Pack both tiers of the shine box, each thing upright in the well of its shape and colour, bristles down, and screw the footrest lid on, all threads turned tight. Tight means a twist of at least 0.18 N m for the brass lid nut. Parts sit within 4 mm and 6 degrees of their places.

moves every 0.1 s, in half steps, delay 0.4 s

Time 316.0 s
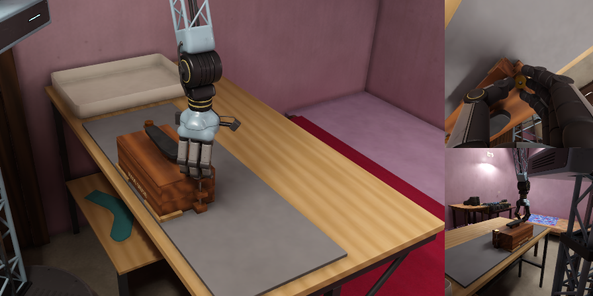C530 R489682540500600498465498406020t500481675i530513676m500524679r470513676e458507577

R496502500500586502500e497524532
R496502500500582502500t500508498r500501500
R496502502500554502500
R496502502500520500500m500486495
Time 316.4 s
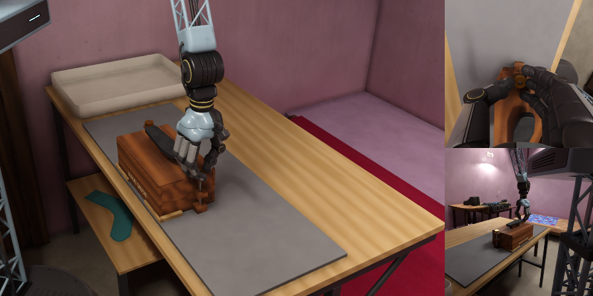C530 R489682540498600499415498447020t500480675i530513676m500523679r470513676e456512587

hold
Rt500508497i500501500m500487495
Rt500507498m500489496
Rt500503499m500495499
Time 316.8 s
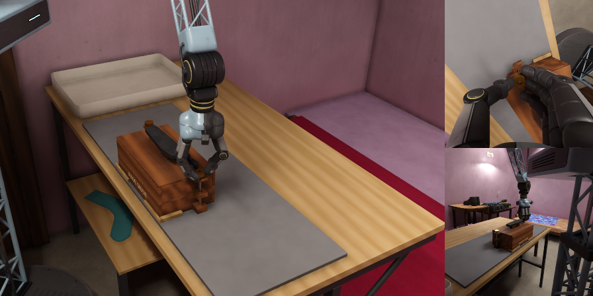C530 R489682540498600500400498494021t500479675i530513676m500523679r470513676e455515592

Rt500499500i500499500m500500501
Ri500501500m500501500r500501500
Rt500499500
Rt500499500i500502500m500501499r500502500
Rt500498500i500503500m500502500r500503500
Rt500494500i500508501m500505500r500508501
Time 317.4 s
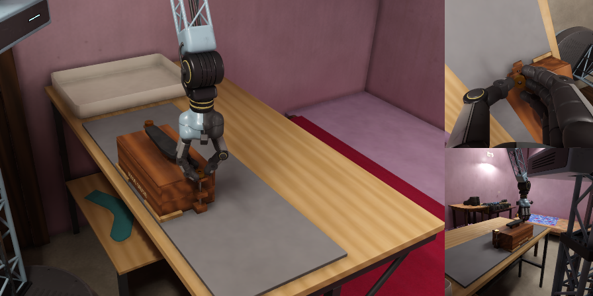C530 R489682540498600500400498494022t500479675i530514676m500524679r470514676e455515592

Rt500491500i500512502m500505500r500511502
Rm500503499r500510502
R500500500t500496500i500507501r500507501
Rt500499500i500504500
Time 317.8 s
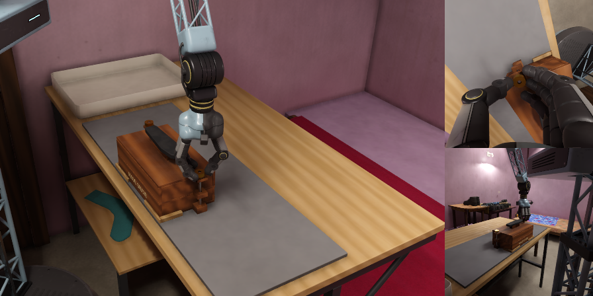C530 R489682540498600500400498493026t500476676i530516676m500525679r470516676e455515592

R500500500500498500500r500502500
R498498500500472500500e500498498
R498498500500436500500r500501500
R498498500500418500500
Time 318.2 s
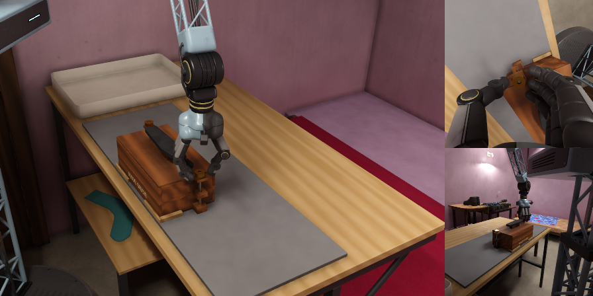C530 R489682540498600500400498493037t500469676i530526678m500529678r470526678e455515592

R498498498500416500500m500499500
R498496500500416500500e503480470
R500496500500416500500
R500498500500416500500
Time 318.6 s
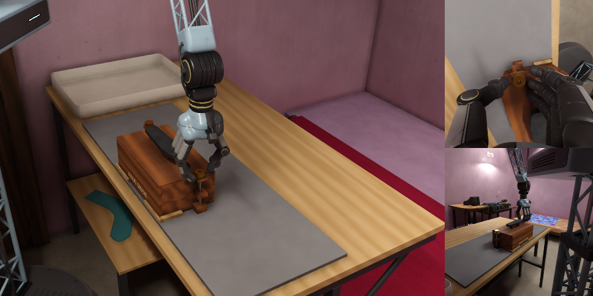C530 R488682540498600499407498462037t500469676i530528678m500529678r470528678e456514591

R500500498502416500500e507480454
R500500498502412500500
R500500500500410500500
R500498500500408500500
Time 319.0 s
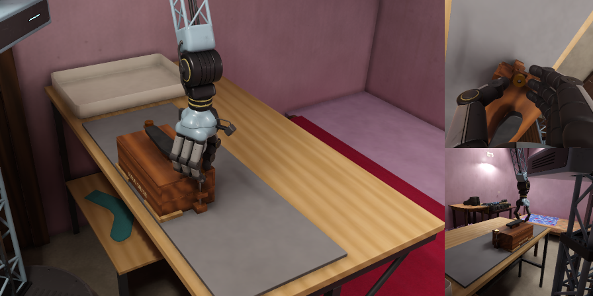C530 R488681540499600497442497419037t500469676i530528678m500528678r470528678e456509584

R500498500502402500500
R500500500502398500500
R500500498502394500500
R500498500502388500500
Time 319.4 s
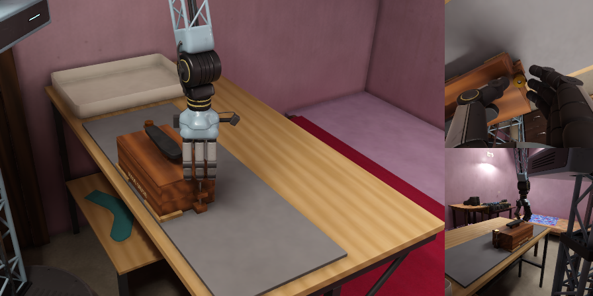C530 R488681540500600497514497401037t500469676i530528678m500528678r470528678e458505573

R500498500502386500500
R500500500502386500500
R500500500502386500500
R500500500500388500500
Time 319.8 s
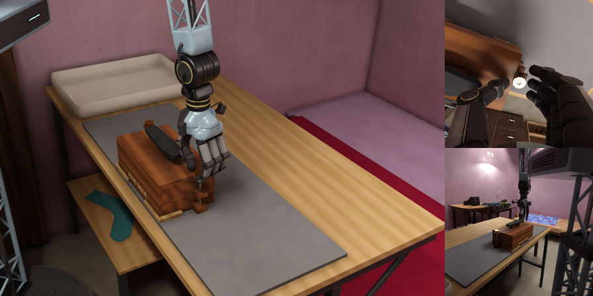C530 R489681540502600498574497433037t500469676i530528678m500528678r470528678e459501558

R500500500500388500500
R500500500502386500500
R500500500502386500500
R498500498500388500500
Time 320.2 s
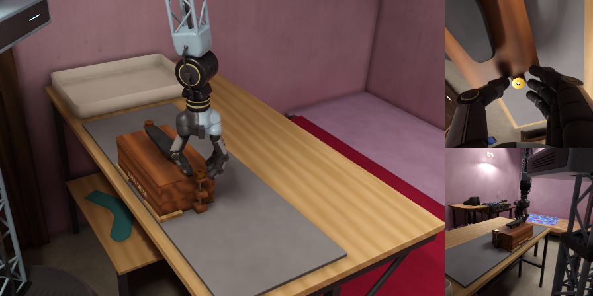C530 R489681540502600501597498526037t500469676i530528678m500528678r470528678e459500545

R498500500500388500500e500504472
R500500500502386500500
R500500498502386500500
R500500496500386500500
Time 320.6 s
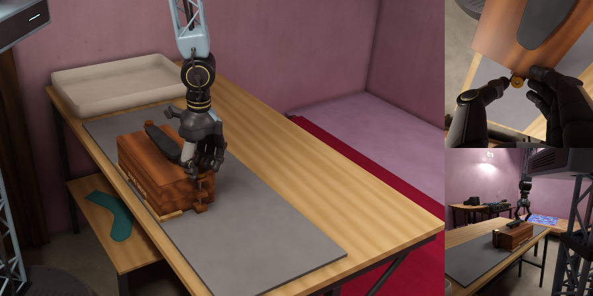C530 R489681541501600502542497591037t500469676i530528678m500528678r470528678e459500537

R500502500500386500500e499508468
R500502500500388500500
R502502500502388500500
R502502498502394500500
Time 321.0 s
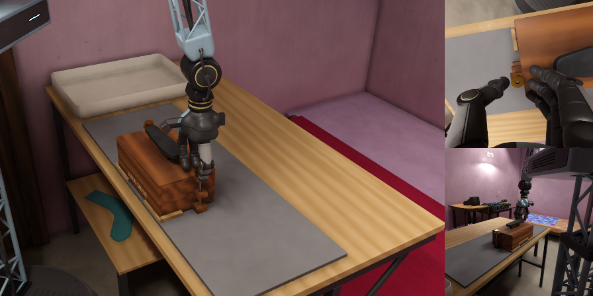C530 R489681540499600503457497590037t500469676i530528678m500528678r470528678e459501529

R502502498500436500500
R500502502500480500500
R500500504
hold
